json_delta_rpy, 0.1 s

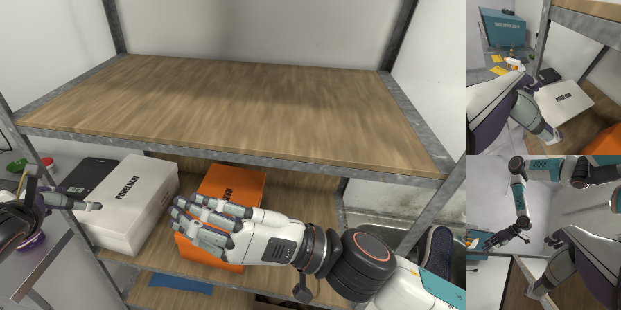R 361 19 416, 74 67 -6, -56 67 49, 93, tips 15 -10 122, 21 103 119, 4 105 123, -13 105 119, -28 102 98. L 506 305 305, 60 -45 -66, -50 -86 12, 93, tips 15 10 122, 21 -103 119, 4 -105 123, -13 -106 119, -28 -102 98. Camera 112 -5 721, 78 -5 -62, -6 -100 0

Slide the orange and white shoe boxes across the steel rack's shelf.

{"right": {"position": {"x": 11.3, "y": 4.3, "z": -12.3}, "rotation": {"roll": 1.4, "pitch": 5.5, "yaw": -2.5}}, "left": {"position": {"x": 7.1, "y": -4.7, "z": -11.3}, "rotation": {"roll": 0.0, "pitch": 0.3, "yaw": 0.2}}}
